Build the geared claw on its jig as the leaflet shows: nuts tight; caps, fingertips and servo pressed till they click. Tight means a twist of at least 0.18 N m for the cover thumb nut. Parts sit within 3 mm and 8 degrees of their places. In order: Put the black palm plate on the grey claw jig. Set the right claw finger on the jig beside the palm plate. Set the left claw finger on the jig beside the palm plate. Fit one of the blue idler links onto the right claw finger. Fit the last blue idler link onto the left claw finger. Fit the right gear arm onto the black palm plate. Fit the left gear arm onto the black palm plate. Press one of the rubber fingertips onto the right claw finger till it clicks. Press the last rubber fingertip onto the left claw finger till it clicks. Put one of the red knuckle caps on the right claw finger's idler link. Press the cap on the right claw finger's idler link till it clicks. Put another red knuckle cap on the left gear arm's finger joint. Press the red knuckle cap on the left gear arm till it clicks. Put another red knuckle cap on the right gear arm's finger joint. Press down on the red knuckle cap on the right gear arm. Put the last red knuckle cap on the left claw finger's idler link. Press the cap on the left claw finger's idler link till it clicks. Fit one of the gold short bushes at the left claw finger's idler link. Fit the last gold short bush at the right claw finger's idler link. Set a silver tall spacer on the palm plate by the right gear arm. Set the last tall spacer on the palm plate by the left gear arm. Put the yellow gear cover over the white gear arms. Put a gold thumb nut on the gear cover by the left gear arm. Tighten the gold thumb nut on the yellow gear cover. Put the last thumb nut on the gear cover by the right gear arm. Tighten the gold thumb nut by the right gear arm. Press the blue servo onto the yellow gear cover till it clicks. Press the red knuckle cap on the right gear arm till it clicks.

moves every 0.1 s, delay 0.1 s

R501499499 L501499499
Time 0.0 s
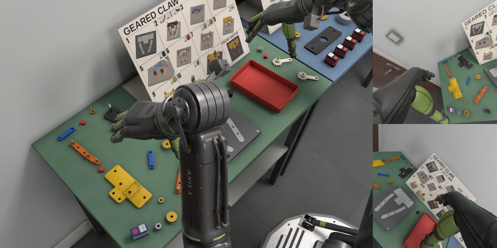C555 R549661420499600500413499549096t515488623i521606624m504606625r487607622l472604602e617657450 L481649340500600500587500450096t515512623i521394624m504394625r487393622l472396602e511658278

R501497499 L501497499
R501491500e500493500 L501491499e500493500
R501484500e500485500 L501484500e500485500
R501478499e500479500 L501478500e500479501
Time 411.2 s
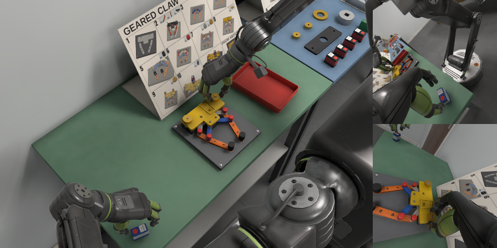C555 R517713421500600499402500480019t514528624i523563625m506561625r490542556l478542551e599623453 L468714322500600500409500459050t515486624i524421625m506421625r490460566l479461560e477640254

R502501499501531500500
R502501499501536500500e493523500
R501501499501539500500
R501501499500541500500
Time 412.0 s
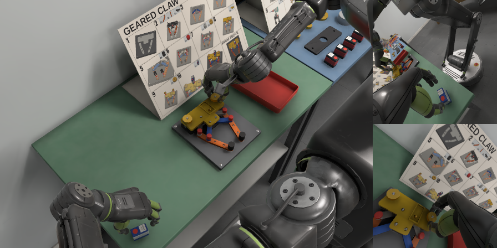C555 R518713421500600499446500584019t514528624i523563625m506561625r490542556l478542551e584643448 L468714322500600500409500459050t515486624i524421625m506421625r490460566l479461560e477640254

R501501500501546500500
R501500500501546499500e469512479
R501500500501544499500
R501501499501539499500e476501482
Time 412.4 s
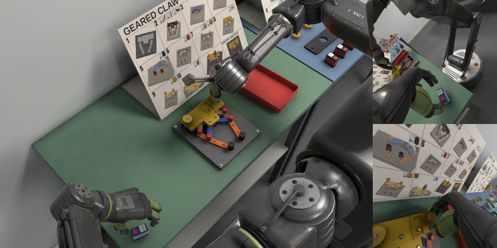C555 R518713421500600500512500599019t514528624i523563625m506561625r490542556l478542551e572648440 L468714322500600500409500459050t515486624i524421625m506421625r490460566l479461560e477640254

R501501500500532499500e480490486
R501500500500519500500
R501500500500507500500e496496497
hold
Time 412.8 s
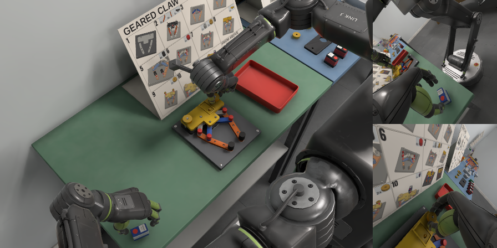C555 R518713421500600500549500587019t514528624i523563625m506561625r490542556l478542551e567645437 L468714322500600500409500459050t515486624i524421625m506421625r490460566l479461560e477640254

hold
Rt501516496i499492498m500494498
R501499500500498500500t500506499i500497499m500498499
R501499500500488500500t500499500i500501500m500501500
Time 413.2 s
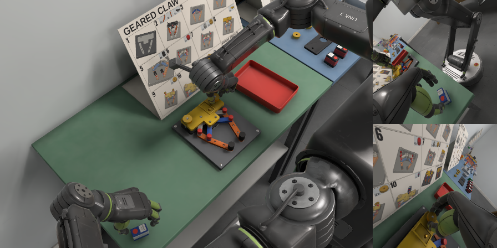C555 R518713421500600500549500587019t514528624i523563625m506561625r490542556l478542551e567645437 L468714322500600500409500459050t515486624i524421625m506421625r490460566l479461560e477640254

R501499500500476500500t500497500i500503500m500503500
R501499500500465500500t500495500i500505500m500505500
R501499500500458500500t500495500i500506500m500509500r500498503l500500502e517484514
R502498500500456500500t501498500i500504500m500507500r500498506l501498505
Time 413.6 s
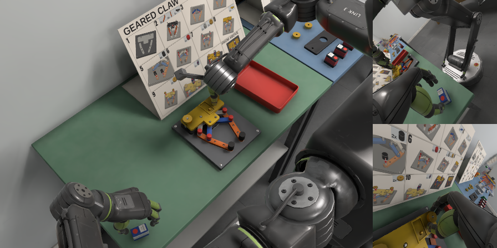C555 R518713421500600500509500600028t514524624i523567625m506565625r490542556l478542551e570642440 L468714322500600500409500459050t515486624i524421625m506421625r490460566l479461560e477640254

R502499500500456500500t501500500m500503500r500500505l501497504e524482517
R501500500499455500500r500500503l500498504
R501498500499455500500t500501500r500500502l500500503e533485517
R502498501499456501500r500500502
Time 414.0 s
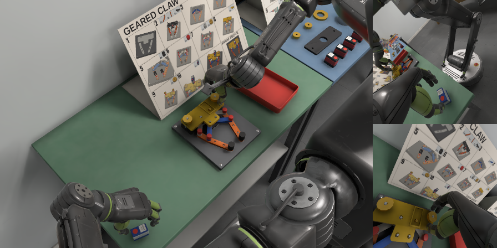C555 R517713421501600500444500583032t515523624i523570625m506570625r490541562l478539556e581635447 L468714322500600500409500459050t515486624i524421625m506421625r490460566l479461560e477641254

R501499501499456501500r500500502e532486512
R501499501499457501500r500500502l500500501
R501499500499460500500r500500502
R501500500499464500500e515492503
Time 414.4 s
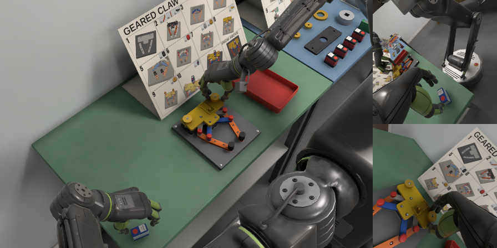C555 R518713421501600500403501523032t515523624i523570625m506570625r490541565l478540559e596627453 L468714322500600500409500459050t515486624i524421625m506421625r490460566l479461560e477640254

R500499501499467501500l501499501e511495502
R501499501499472501500e504495500
R501498501499475500500e492482495
R501499501500478500500
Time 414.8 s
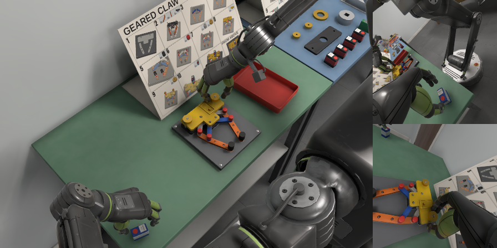C555 R518714421501600500402501478032t515523624i523570625m506570625r490541566l479539560e598622453 L468714322500600500409500459050t515486624i524421625m506421625r490460566l479461560e477640254

R499498502501483501500e487484493
R499498501500486501500
R501499499499486500500
R502500499500484500500e518537510
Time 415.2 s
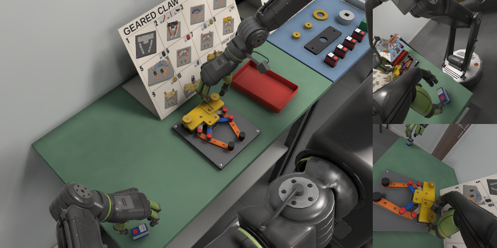C555 R517713421500600500410500456032t515523624i523570625m506570625r490541566l479539560e598623453 L468714322500600500409500459050t515486624i524421625m506421625r490460566l479461560e477640254

R502500499500477500500
R502499500500470500500
R501498499499464501500
R500499499499461501500
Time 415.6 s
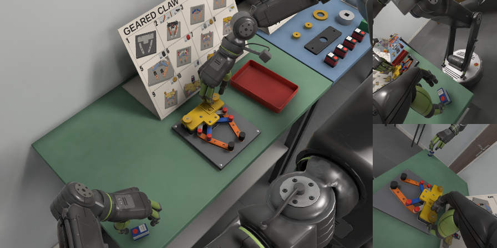C555 R517713421500600500437500423032t515523624i523570625m506570625r490541566l479539560e599639454 L468714322500600500409500459050t515486624i524421625m506421625r490460566l479461560e477640254

R500500499500458500500
R501499500500455500500e465510487
R502499500500454500500
R501499500500455500500
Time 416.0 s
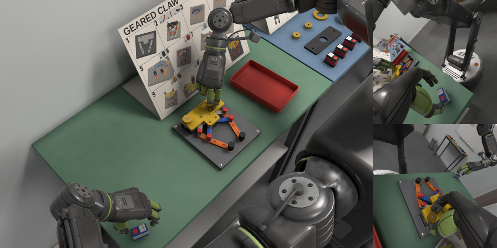C555 R517713421500600499489499401032t515523624i523570625m506570625r490541566l479539560e590645451 L468714322500600500409500459050t515486624i524421625m506421625r490460566l479461560e477641254

R501499500500455500500e459500477
R502500500501457500500
R501499501501462500500
R502500501501471500500
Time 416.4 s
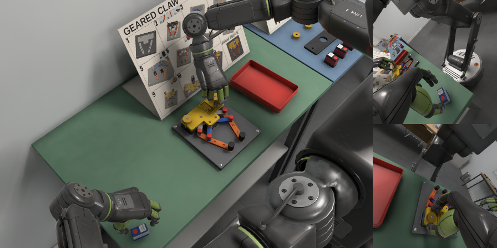C555 R517713421500600498557499418032t515523624i523570625m506570625r490541566l479539560e571646440 L468714322500600500409500459050t515486624i524421625m506421625r490460566l479461560e477640254

R502499501501484500500
hold
R501499500
hold
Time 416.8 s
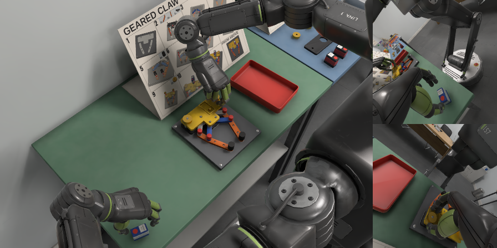C555 R517713421500600499569499427032t515523624i523570625m506570625r490541566l479539560e568646438 L468714322500600500409500459050t515486624i524421625m506421625r490460566l479461560e477640254

Rt500505500i500496500m500495500
hold
Rt500505500i500496500m500495500
Rt500501500i500496500m500495500
Rt500499500i500496500m500495500
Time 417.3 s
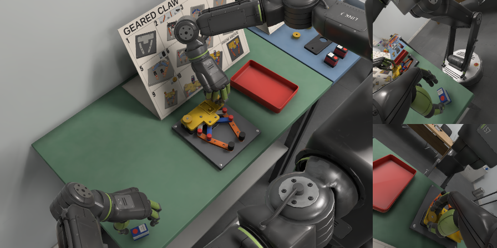C555 R517713421500600499568499427023t515527625i523566625m506565625r490541566l479539560e568646437 L468714322500600500409500459050t515486624i524421625m506421625r490460566l479461560e477640254

Rt500501500i501500500m500499500
Rt501514497i499496499m500496498r500500499l500500499
Rt502525492i499491497m500491495r500500497l500500497
Rt502526491i498488496m500489495
Rt502525491i498487496m500487495r499500497l501500497
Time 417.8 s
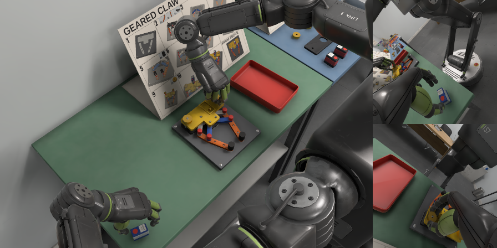C555 R517713421500600499568499427019t515530624i524564625m506563625r491541564l479539558e568646437 L468714322500600500409500459050t515486624i524421625m506421625r490460566l479461560e477640254

R502500500500503500500i498487496r499500497l501501497
R502500500500513500500t502525491i498486496m499487495e508498506
R503500500501525500500t502526490m499487494r500500497l500500498
R502501500501535500500t503529489i497486495m499486494r500501497l500500498
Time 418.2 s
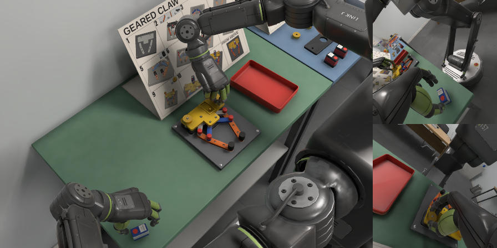C555 R517713421500600499562499421018t515530624i524563625m506563625r490541561l479540555e569646439 L468714322500600500409500459050t515486624i524421625m506421625r490460566l479461560e477640254

R502501500500541500500t505529489l500500498e532502520
R501501500500545501500r500501498l500501498
R501501499500546501500r500501498e541497520
R501501499500545501500
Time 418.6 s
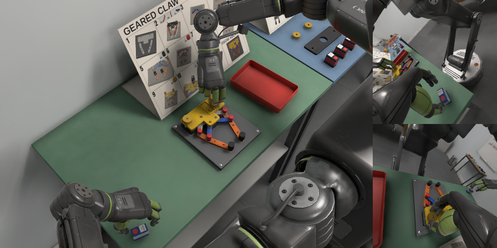C555 R517713421500600500498500400018t514530624i524563625m505562625r490541557l478540552e587645450 L468714322500600500409500459050t515486624i524421625m506421625r490460566l479461560e477641254

R501501500500545500500e534492513
R501501500500543500500r500501499l500501499
R501502500500540501500e522482507
R501502500500536501500
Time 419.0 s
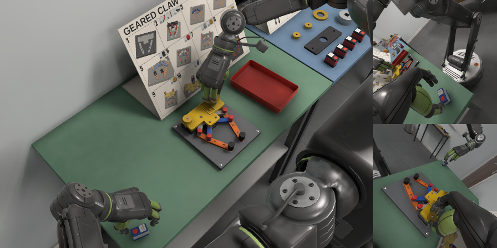C555 R517713421500600500437501422018t514529624i524563625m505562625r490542556l478541551e600639454 L468714322500600500409500459050t515486624i524421625m506421625r490460566l479461560e477640254

R501502500500532500500e501468500
R501502500500526500500
R502501500500521500500
R502502500500518500500e492481496
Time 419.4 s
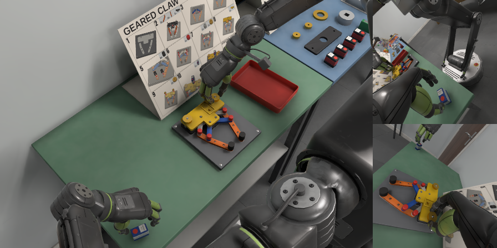C555 R517713421500600500410500457018t514529624i524563625m505562625r490543556l478541551e599625453 L468714322500600500409500459050t515486624i524421625m506421625r490460566l479461560e477641254

R502502499500519500500e504506502
R502502499501522500500
R502502500501526500500
R501502500501530500500
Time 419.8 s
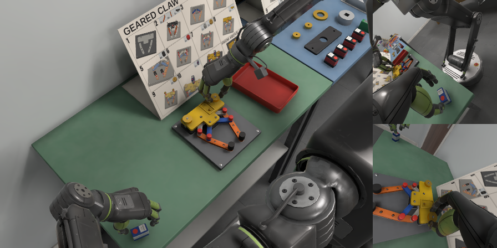C555 R517713421500600500402500482018t513530624i524563625m505562625r490543556l478541551e601628454 L468714322500600500409500459050t515486624i524421625m506421625r490460566l479461560e477640254

R501502500501534500500
R501501500500537500500e488520497
R501501500500539500500
R501501500501542499500t507529488
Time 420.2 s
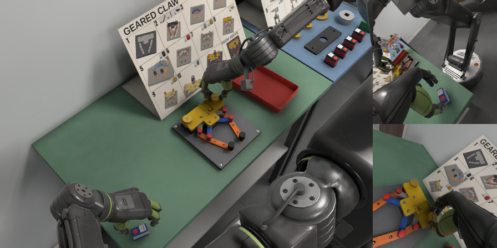C555 R517713421500600500405500531018t513530624i524563625m505562625r490543556l478541551e601639455 L468714322500600500409500459050t515486624i524421625m506421625r490460566l479461560e477640254

R501501501501545499500e464515487
R501501501501545500500
R501501501501543500500e464511483
R501501501501537499500
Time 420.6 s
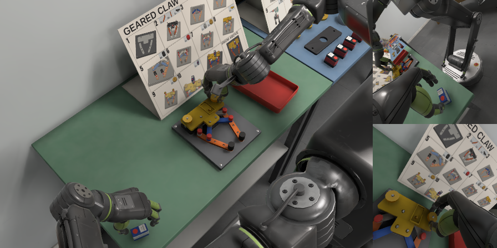C555 R517713421499600499450500587017t511530624i524563625m505562625r490543556l478541551e584646448 L468714322500600500409500459050t515486624i524421625m506421625r490460566l479461560e477640254

R501500501501527499500t512529489e478508487
R501500501501514499500
hold
Rt515529489
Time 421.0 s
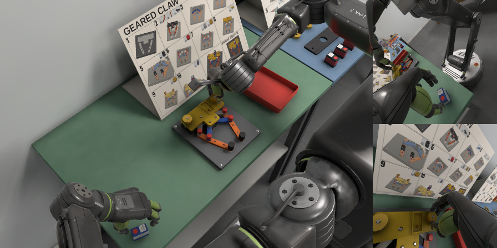C555 R518714421500600500480500598016t509531623i524562625m506562625r490543556l478541551e579648445 L468714322500600500409500459050t515486624i524421625m506421625r490460566l479461560e477640254

hold
R500500500500503500500
R500500500500508500500t516529488i497486495
R500500500501511500500
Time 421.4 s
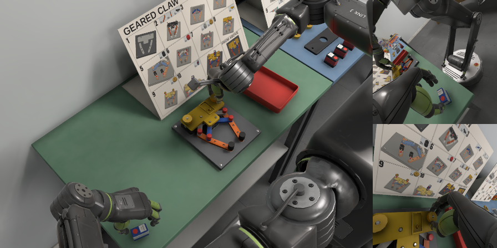C555 R518714421500600500481500598016t510531623i524562625m506562625r490543556l478541551e579649445 L468714322500600500409500459050t515486624i524421625m506421625r490460566l479461560e477640254

R500500500501513500500e490501494
R500500501500512500500e490495495
hold
Rt517529488
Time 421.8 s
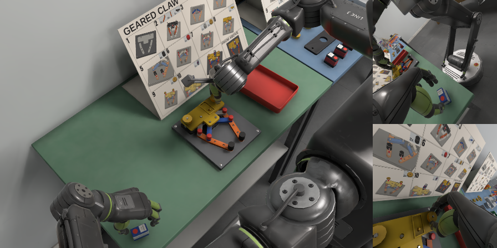C555 R518714421500600500498500600016t510531623i523563625m506562625r490543556l478541551e576649443 L468714322500600500409500459050t515486624i524421625m506421625r490460566l479461560e477641254

hold
hold
R500500500501506500500e493496496
R500500501501512500500t518530488e490495494
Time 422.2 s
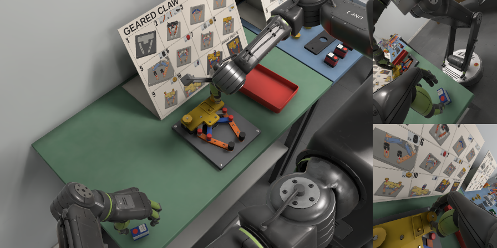C555 R518714421500600500500500600017t511530624i523563625m506562625r490543556l478541551e574647442 L468714322500600500409500459050t515486624i524421625m506421625r490460566l479461560e477640254

R499500501500514500500
R499500501500513500500
R500500500500508500500
hold
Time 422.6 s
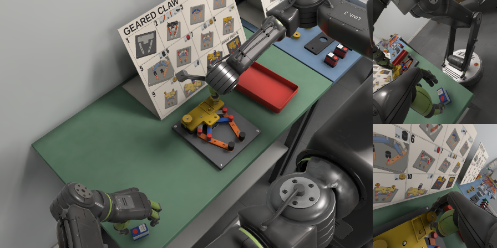C555 R518714421500600500517500599017t512530624i523563625m506562625r490543556l478541551e572648440 L468714322500600500409500459050t515486624i524421625m506421625r490460566l479461560e477640254

hold
R500500501501506500500e494498496
R500500501501512500500
R499499501500514500500
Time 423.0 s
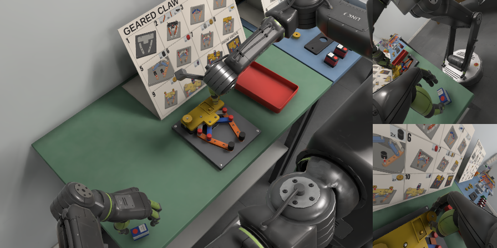C555 R518714421500600500521500598017t512530624i523563625m506562625r490543556l478541551e571648440 L468714322500600500409500459050t515486624i524421625m506421625r490460566l479461560e477640254

R498499501500513501500i497483494m500490495e494501495
R499500501500508500500
hold
hold
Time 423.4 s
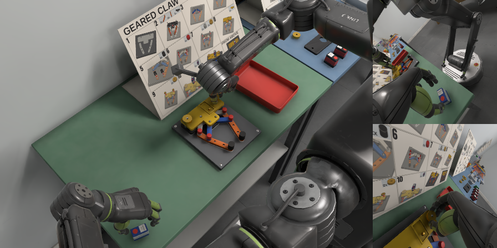C555 R518714421501600500536500593015t512531624i524565625m505559624r490543556l478541551e569648438 L468714322500600500409500459050t515486624i524421625m506421625r490460566l479461560e477640254

Rt513522492i497486495m500493497 L501504500
Rt505508498i499495499m500498499 L501508499
Rt500499500i500501500m500501500 L501511499
R499498502t501497500i500503500m500503500 L501511500500501500500
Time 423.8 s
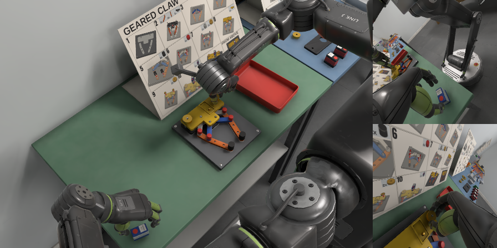C555 R518714421501600500536500593017t511531624i524565625m505560624r490543556l478541551e569648438 L468716322500600500409500459050t515486624i524421625m506421625r490460566l479461560e476641255

R500490501501500501500t502495500i500505500m500505500e497487500 L501510500
R503482500501497501500t504492500i500508499m500510500r500500503l500499503e499476503 L501509500
R515485496500488500500t504493500i500504500m501510501r500499504e508478509 L501507500
R526493494500478500500t502496500m501506501r500498507l501498506e518479515 L502505500
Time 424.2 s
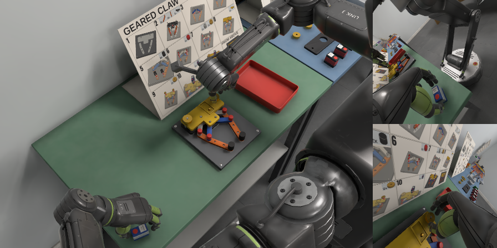C555 R519709421500600501532500595031t514524624i524572625m505568624r490542557l478541552e570641440 L468721322501600500409500459050t515486624i524421625m506421625r490460566l479461560e475642256

R534498497500471500500t501500501r500499504l501499503e525477518
R537499503499468500500r500500504e534478520
R537500511499466499500t500501500r500500502l500500502e547483524
R533499519499466499500r500500502e560491524
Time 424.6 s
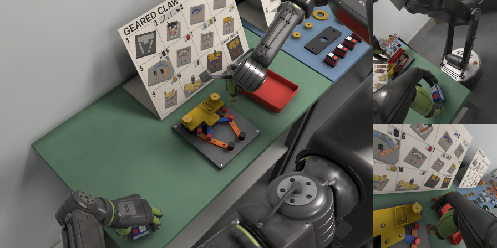C555 R533709421500600500487500599035t515522625i524572625m506572625r490541563l479539556e586632450 L468723322500600500409500459050t515486624i524421625m506421625r490460566l479461560e475642256

R529499525499467500500r500500502e570490521
R527500528499467500500l500500502
R525498528500466501500r500499501e584500506
R524499528500467501500e587513497
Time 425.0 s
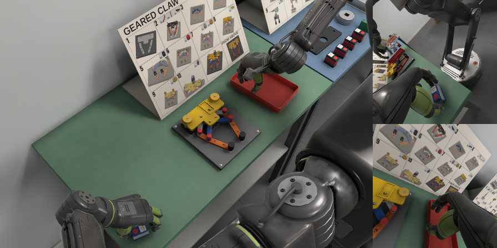C555 R545709432500600500440500580035t515522624i524572625m506572625r490541565l478539559e620629456 L468722322500600500409500459050t515486624i524421625m506421625r490460566l479461560e475643256

R522500527500471500500e573512490
R520500526500477500500l501500500e558506487
R522499530500487501500e548505485
R525499533e540506483 L500499499
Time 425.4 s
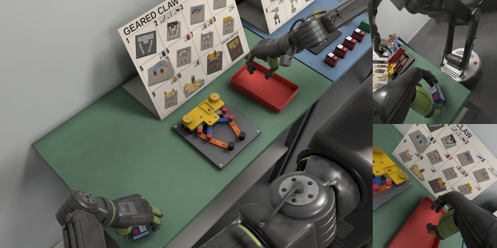C555 R555709444500600500414500551035t515522624i524572625m506572625r490540566l479539559e647633451 L469722322500600500409500459050t515486624i524421625m506421625r490460566l479461560e475642256

R522501529500499500500e528504488
R517503521e517503491
R509502511e508500495
R503502503e502500499
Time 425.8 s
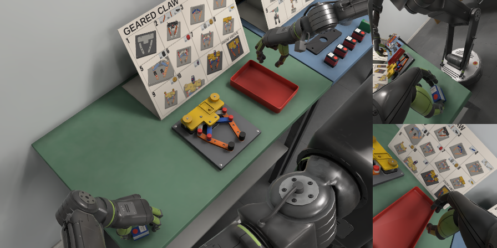C555 R562709455500600500413500549035t515522624i524572625m506572625r490540566l479539559e655634448 L468722322500600500409500459050t515486624i524421625m506421625r490460566l479461560e475642256

R500499500
hold
hold
hold
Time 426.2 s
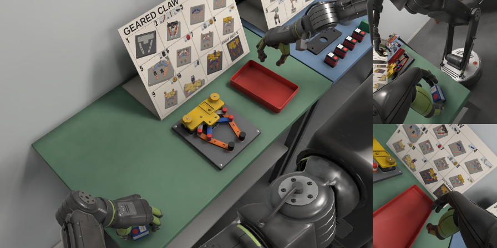C555 R563710456500600500413500549035t515522624i524572625m506572625r490540566l479539559e656634448 L468722322500600500409500459050t515486624i524421625m506421625r490460566l479461560e475642256

hold
L500500499
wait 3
Lt500494500i500505500m500504500
hold
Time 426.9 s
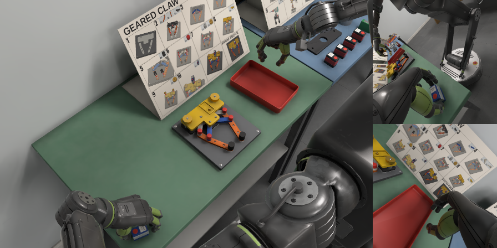C555 R563710456500600500413500549035t515522624i524572625m506572625r490540566l479539559e656634448 L468723322500600500409500459050t515486624i524421625m506421625r490460566l479461560e475643256

Li500505500m500504500
Lt500496500i500505500m500504500
Li500505500m500504500
Lt500501500i500502500m500504500
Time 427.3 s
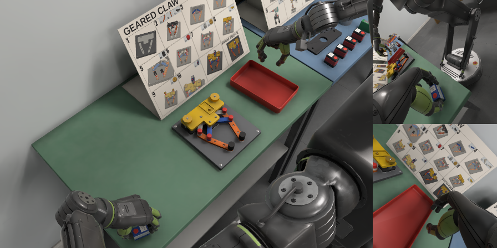C555 R563710456500600500413500549035t515522624i524572625m506572625r490540566l479539559e656634448 L468723322500600500409500459038t515480624i524427626m506427625r490460566l479461560e475643256

Lt500496500i500502500m500501500
Lt501484497i499507499m500505499r500500498l500500498
L500499500t502473493i499512497m499509497r500500497
Lt503472492i499514497m499512496l501500497
Lt503472492i498516496m499514496r500500497
